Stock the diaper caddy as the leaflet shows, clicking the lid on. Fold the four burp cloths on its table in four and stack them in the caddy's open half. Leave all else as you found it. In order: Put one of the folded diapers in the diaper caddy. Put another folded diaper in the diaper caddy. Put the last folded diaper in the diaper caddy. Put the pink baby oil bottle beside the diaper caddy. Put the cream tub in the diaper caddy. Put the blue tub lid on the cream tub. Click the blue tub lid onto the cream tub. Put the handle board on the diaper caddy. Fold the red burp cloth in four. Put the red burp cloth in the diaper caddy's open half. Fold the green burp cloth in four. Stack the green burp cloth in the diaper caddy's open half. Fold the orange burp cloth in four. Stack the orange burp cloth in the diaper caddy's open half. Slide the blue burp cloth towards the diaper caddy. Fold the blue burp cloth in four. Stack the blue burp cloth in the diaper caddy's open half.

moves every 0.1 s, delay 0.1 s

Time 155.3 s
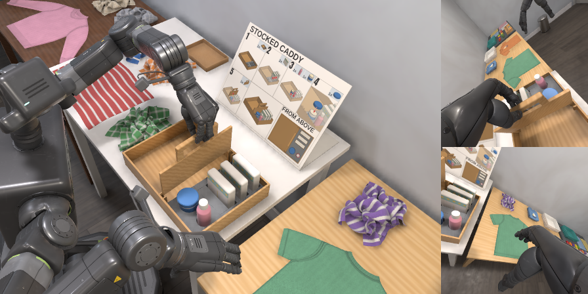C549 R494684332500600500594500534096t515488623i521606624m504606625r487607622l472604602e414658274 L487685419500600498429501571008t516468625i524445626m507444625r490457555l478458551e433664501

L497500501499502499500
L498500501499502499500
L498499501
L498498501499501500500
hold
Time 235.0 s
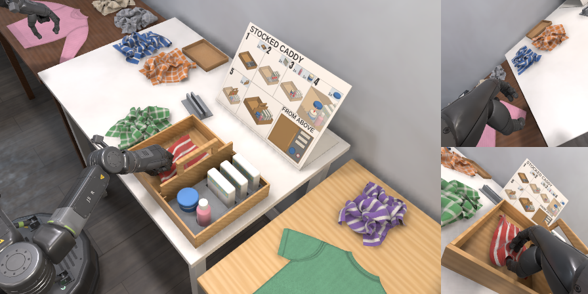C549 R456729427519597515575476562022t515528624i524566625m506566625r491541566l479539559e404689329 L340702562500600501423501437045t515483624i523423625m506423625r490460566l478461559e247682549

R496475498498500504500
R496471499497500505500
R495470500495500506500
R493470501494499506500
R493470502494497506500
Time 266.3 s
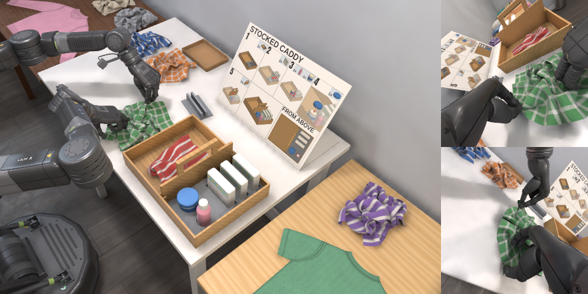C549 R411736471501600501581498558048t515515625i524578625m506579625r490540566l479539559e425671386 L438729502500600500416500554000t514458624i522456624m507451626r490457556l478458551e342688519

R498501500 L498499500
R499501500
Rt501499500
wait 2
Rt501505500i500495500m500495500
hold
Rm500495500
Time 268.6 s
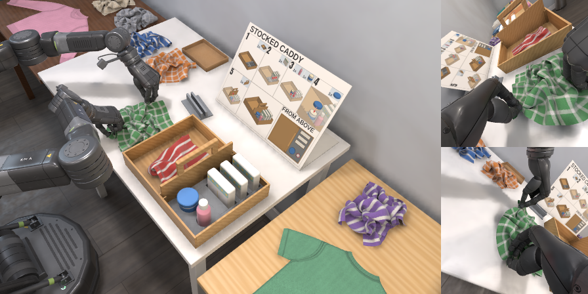C549 R411736471501600501581499558008t514532625i524558625m506554626r490540566l479539559e425672386 L438729502500600500416500554000t514458624i522456624m507451626r490457556l478458551e342688519

Rt501507500i500495500m500494500
Rt501507500i500494500
Rt500508499i500494499
Rt500506498i500496499
Rt502520493i498493497m499490495r500500499l500500499
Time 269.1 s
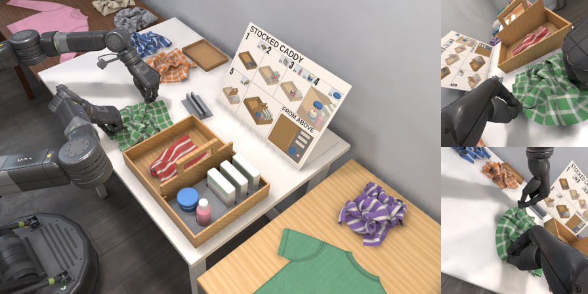C549 R411736471501600501581498558000t515537626i524551626m506550627r490540566l479539559e425672386 L438729502500600500416500554000t514458624i522456624m507451626r490457556l478458551e342688519

Rt504533485i496487494m498484490r500500497l501500497
Rt506542477i494483491m497480486
Rt505541478m498481487r500500497
Ri492486493r500500497l501501497
Rt505537479
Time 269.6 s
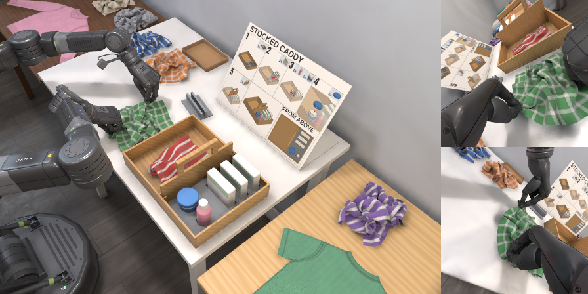C549 R411736471501600501581498558000t516542624i523545623m506548626r490540563l479539556e425672386 L438729502500600500416500554000t514458624i522456624m507451626r490457556l478458551e342688519

Rr500500497
Rt505537479r500501497l500500498
Rl500500498
Rr500501497
Rl500501499
Rr500501498l500501499
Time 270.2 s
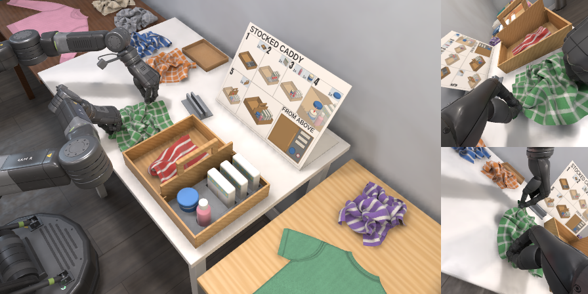C549 R411736471501600501581498558000t515542624i524545624m506548626r490541558l479540552e425672386 L438729502500600500416500554000t514458624i522456624m507451626r490457556l478458551e342688519

R499498500 L498498501
R499496500r499501499l500501499e499495500 L498496501
R499491501500499500500r499501499 L497493502500499500500e500493501
R498486501r500502499 L495491503500498500500
R498481502500498500500 L494489505
R498479502499498501500r500501500 L493489505500498500500
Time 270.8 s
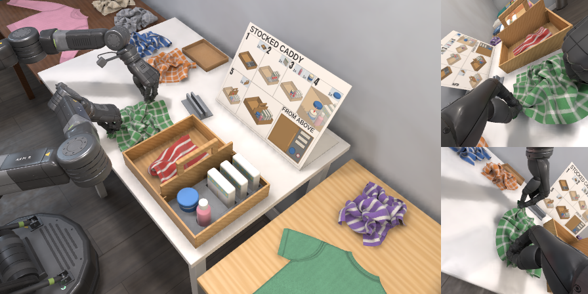C549 R411734471501600501581499559000t515542624i524545624m506549626r490543556l478542551e425669386 L438727503500600500415500553000t514458624i522456624m507451626r490457556l478458551e341686520

R498478503500498501500 L494488505500497500500
R498478502500498500500 L494488505500497500500
R499481502500498500500 L494489505500498500500
R499483502500498500500 L495490504500498500500
R498488501 L496493503
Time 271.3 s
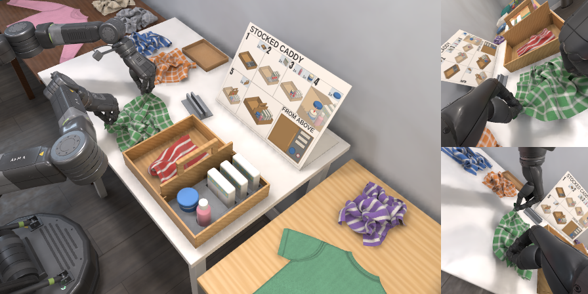C549 R411723472500600501578499562000t515542624i524545624m506548626r490543556l478542551e423665384 L435722505500600500413500549000t514458624i522456624m507451626r490457556l478458551e339683523

R498492501499499500500 L497495502
R499496501
hold
hold
hold
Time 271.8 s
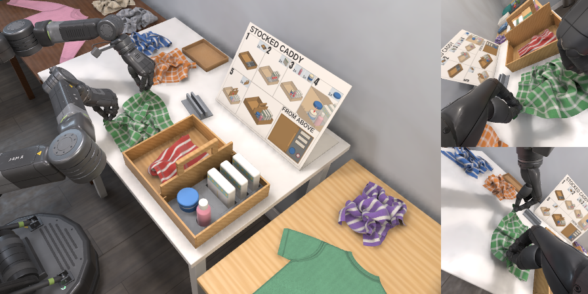C549 R410720472500600500578500563000t515542624i524545624m506548626r490543556l478542551e423664384 L435720506500600500412500548000t514458624i522456624m507451626r490457556l478458551e338682524

hold
R498496500 L496496502500499500500
R498493501500499500500 L494493504500498500500
R498488502e497492500 L491488508500496499500
R497484502500499500500 L488484511500495499500
R497480503501498500500 L485479515500494500500
R496477503500497500500 L483477516500493500500
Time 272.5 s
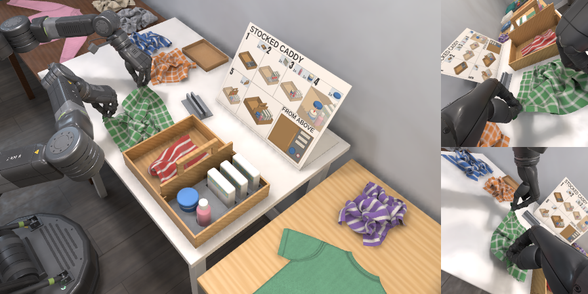C549 R410716473500600500577500564000t515542624i524545624m506548626r490543556l478542551e422661384 L432716509500600500410500544000t514458624i522456624m507451626r490457556l478458551e335680528

R497475503500498500500 L482476517500492500500t506464480
R497475504500498500500 L481476517500492500500e482485513
R497476504500498500500 L481476518500492500500e484483511
R497475504500497500500 L482476518500493500500
R497476503 L482476517500493500500t501503501i501495501m500498499r500501502l501501502
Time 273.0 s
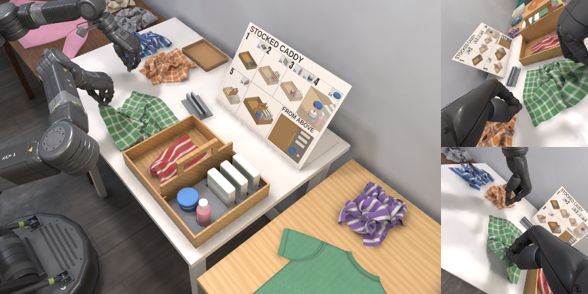C549 R409705475500600500574500567000t515542624i524545624m506548626r490543556l478542551e420657384 L423704518500600500405500531000t514455623i523455624m507452626r490457556l478458551e326673535

R497476503500498500500 L482476517500492500500r500502505l501502504
R497477504500498500500 L480477516500492500500t501501501i500497501r500502507l501502506
R496478505e496491503 L479478515500492500500t503478491i497510496m498511494r500499500l501500500
R496480505500499500500e495490505 L477480515500491500500t502481492i497510496m499510494r500499497
R495480505e495490506 L476481515500490500500t501493497i498505498m500505497r500500497
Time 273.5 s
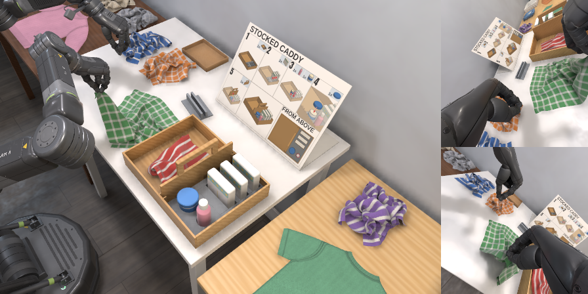C549 R408694476500600500572500570000t515542624i524545624m506548626r490543556l478542551e418653385 L415694526500600500402500520000t515457624i524449626m507449626r490459562l479460556e316667539

R495482506e496492506 L474483514500490500500t501502500i499500500m501500500r500499497l500500498
R494483507 L473483513500490500500t500502500m499500500r500499499l500500499
R494484507 L472484513500490501500i500501499r500500501l500500501
R494484507 L473483513500490500500t500499499i500502499r500501503l500501502
R495484506 L472484513500490500500l500501502
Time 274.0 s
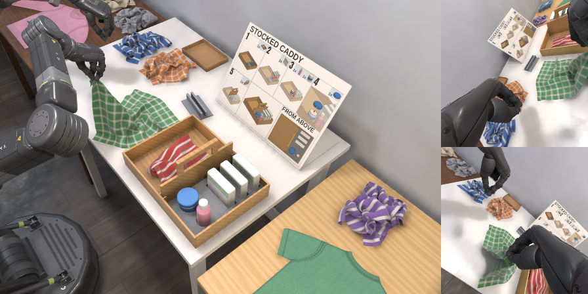C549 R406684480500600500571500570000t515542624i524545624m506548626r490543556l478542551e416648389 L401685534500600500400500500000t515456623i524449626m505450625r490458558l479459552e304663544

R495483506 L473484512500490500500e478491504
R495483507 L473483512500490501500e477489502
R494484507 L473483512500490501500
R495484506 L473484513500490500500
R495484506 L473484513500490500500
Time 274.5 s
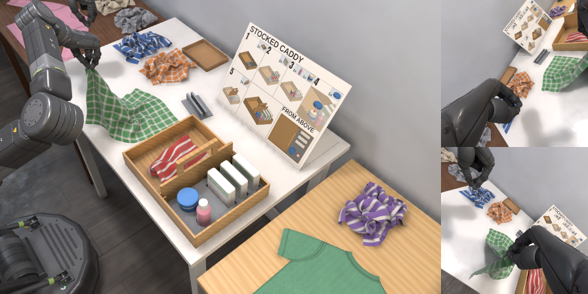C549 R403677484500600500571500570000t515542624i524545624m506548626r490543556l478542551e413644393 L388677540500600500402500482000t515456623i525449625m505450625r490459560l478460554e292658546

R495485506 L472484512500490500500
R494486506 L472485510500489500500
R494487506 L470488508500489500500
R494489506 L469490507501489501500
R495491506 L468491506501488501500t501500500
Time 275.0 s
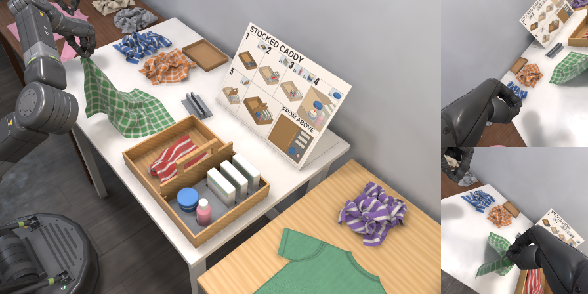C549 R401670487500600500571500570000t515542624i524545624m506548626r490543556l478542551e410641397 L374670547501600500407501464000t515456623i525449625m505450625r490459560l478460554e281657547

R495493506 L468492505500488500500m499500500e476497499
R494493506 L468492504500488500500
R494493506 L469493503500488501500t501499499
R495493505 L472493503500489501500
R496495504e494495505 L476494503500491500500
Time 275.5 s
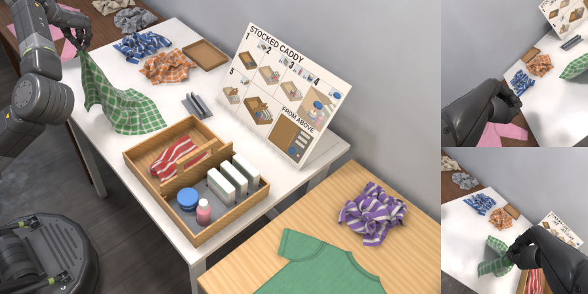C549 R398666491500600500571500570000t515542624i524545624m506548626r490543556l478542551e408639402 L357666550500600500416501445000t515456623i525449625m504450625r490459560l478460554e268656547

R497496503501500500500 L482495501500493500500m501500500
R498496501 L488497500500495500500
L494497499
R500499499
hold
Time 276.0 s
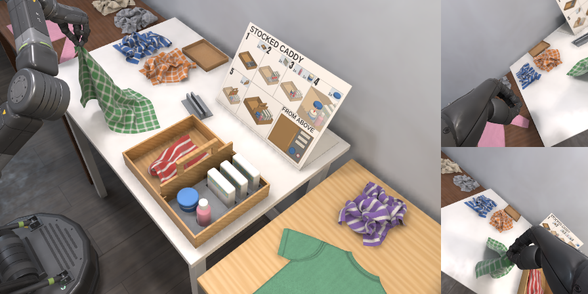C549 R397664493500600500571500570000t515542624i524545624m506548626r490543556l478542551e406638403 L349665551501600500423501436000t515456622i525449625m505450625r490459560l478460554e263657547

Lt501499500
hold
L500499498
Li500501500
R501499497 L501499497m500501500
R501499496 L502499497m500501499
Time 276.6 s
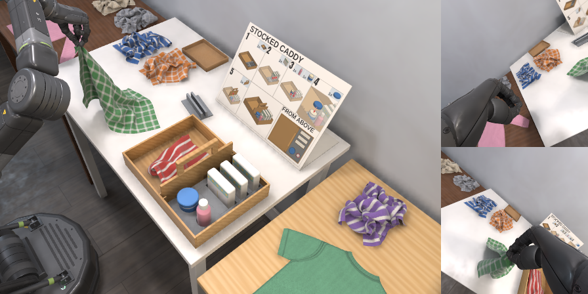C549 R397665493500600500571500570000t515542624i524545624m506548626r490543556l478542551e406638403 L349665551500600500423500436000t515456623i525449625m505450626r490459560l478460554e263657547

hold
L500498498
hold
hold
hold
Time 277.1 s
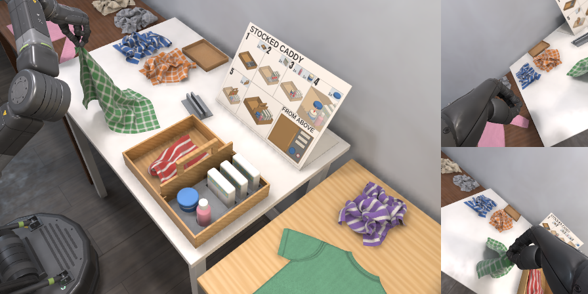C549 R397665493500600500571500570000t515542624i524545624m506548626r490543556l478542551e406638403 L349665551500600500423500436000t516456623i525449626m505450625r490459560l478460554e264657546

L500499498
hold
hold
hold
hold
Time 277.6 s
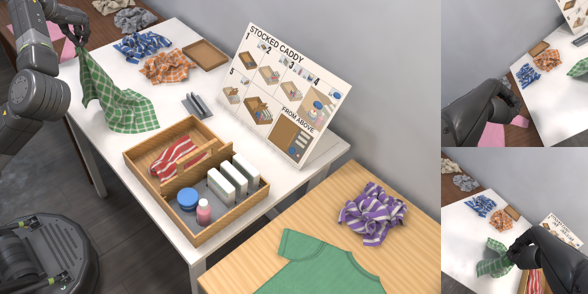C549 R397665493500600500571500570000t515542624i524545624m506548626r490543556l478542551e406638403 L349665551501600500423500436000t516456623i525449626m505450625r490459560l478460554e264657546

Li499501499
hold
hold
R500500498 L503501498500502500500t500499500
R500501497 L506503497500505500500t500505501i501497501m500496501r500500501l501500501
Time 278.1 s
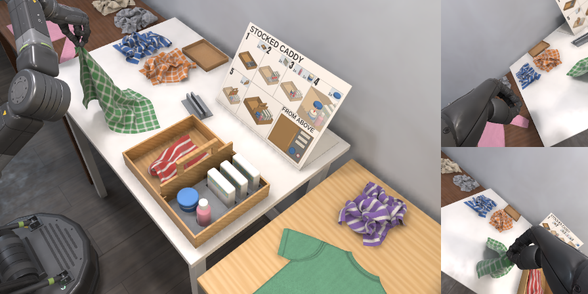C549 R397665493500600500571500570000t515542624i524545624m506548626r490543556l478542551e406638403 L349665551501600500423500436000t516456623i525449625m505450625r490459560l478460554e264657546

R501503495 L511507495500508500500t500518502i502485502m501485501r500500502l501501502
R502505493 L515510494500512500500t500528501i502476501m501473502r500500504l501502503
R502507492 L520514493500515500500t500525500i500480500m500480500e507505503
R502508491 L523516493500517500500i499485498m500485499l500500502
R501508491 L525517492500519500500t500506500i498493499m500494499r500500502
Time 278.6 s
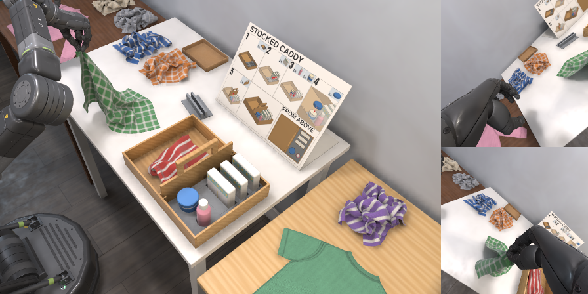C549 R398668491500600500571500570000t515542624i524545624m506548626r490543556l478542551e408639401 L357670549500600500412500452042t515483624i526426626m506426626r490459564l479462557e266659548

R502508490 L525518492500519500500t500501500
R502508490 L525518493500519500500l500500501
R502508490 L524518492500519500500i499500500r500501501l500500501
R501508491499500499500 L524517493500519499500
R501509491 L524518492500519499500
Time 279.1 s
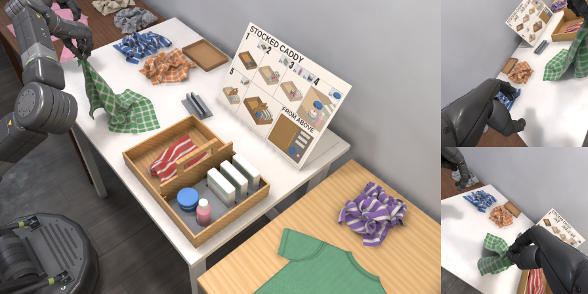C549 R399672486500600501571500570000t515542624i524545624m506548626r490543556l478542551e410641397 L370680546499600500401499484049t515485624i524421626m506421626r490459566l479462559e274663550

R502509491 L524518493500519500500
R502508491 L524518492500519500500e523506500
R502508491 L524518491500519500500e523508500
R501508491 L522518490500519499500e524509499
R501509492 L521519489500519499500e524512499
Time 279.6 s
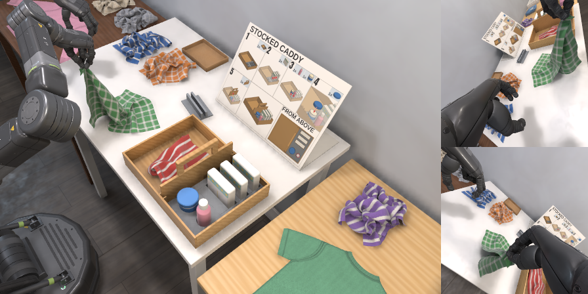C549 R400677482501600500571500570000t515542624i524545624m506548626r490543556l478542551e412643393 L382690542499600500402499518049t515485624i524421626m506421626r490460566l479461559e285668551

R501508493 L519519489500519500500
R502510493 L519520489501518500500
R501508493 L520518488501519499500
R501509493 L519519487500519500500
R501509493 L518519487500519500500
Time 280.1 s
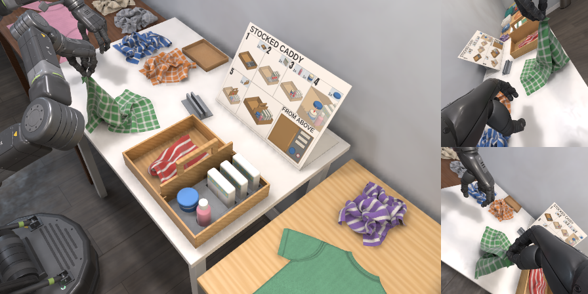C549 R401682479501600500571500570000t515542624i524545624m506548626r490543556l478542551e414646390 L393700537500600500413500550049t515485624i524421626m506421626r490460566l479461559e298674549

R501509493 L519519488500519500500
R501508493 L519519488500519500500
R501508493 L519519488500518500500
R501509493 L518519488500518500500
R501509493e501503493 L518519489500519499500
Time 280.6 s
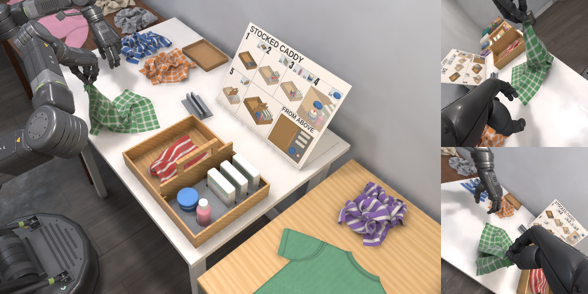C549 R402687476501600500571500570000t515542624i524545624m506548626r490543556l478542551e416649387 L403711531499600500435500576049t515485624i524421626m506421626r490460566l479461559e314680544

R501508494 L518519489500518499500
R500506494 L517517490500517500500
R500505495 L514513491501514500500
R500504496 L509509493501510500500
R499503498 L505506495501507500500
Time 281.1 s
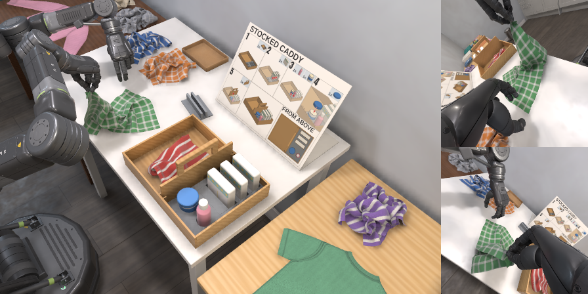C549 R403691473500600500571500570000t515542624i524545624m506548626r490543556l478542551e417650383 L412720526500600500459500591049t515485624i524421626m506421626r490460566l479461559e331684532

hold
hold
R499499500 L498499501
hold
hold
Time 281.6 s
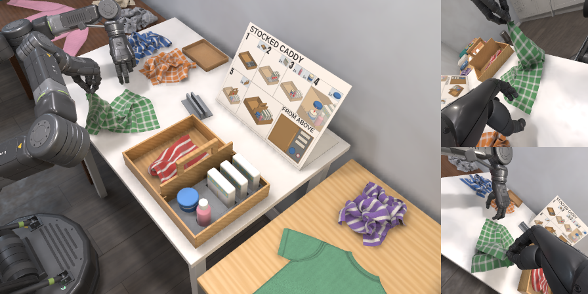C549 R403692473501600500571500570000t515542624i524545624m506548626r490543556l478542551e417651383 L413721525499600500463499593049t515485624i524421626m506421626r490460566l479461559e335684528

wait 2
R498498501 L497499500
L497499501
hold
R498499500
hold
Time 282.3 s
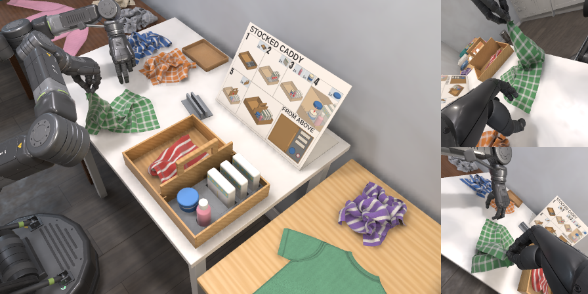C549 R403692473500600500571500570000t515542624i524545624m506548626r490543556l478542551e417651383 L413721526499600500463499593049t515485624i524421626m506421626r490460566l479461559e335684528

hold
L499500498
L499503496
L500507494499500499500
L501509493e499504501
L501512490
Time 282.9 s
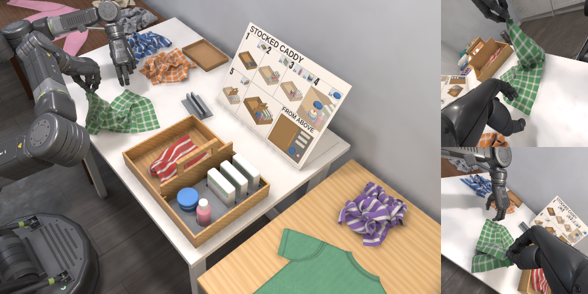C549 R403692473501600500571500570000t515542624i524545624m506548626r490543556l478542551e417651383 L413723524500600500463500593049t515485624i524421626m506421626r490460566l479461559e335685529

L502514488
L502516488499500500500
L503515488
L502513489499500499500
L501511491
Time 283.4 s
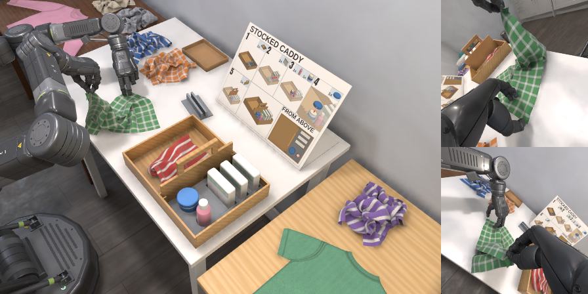C549 R403692473500600500571500570000t515542624i524545624m506548626r490543556l478542551e417651383 L415731519500600499463501593049t515485624i524421626m506421626r490460566l479461559e334689529

L500508494
L500505496
L500502498
hold
hold
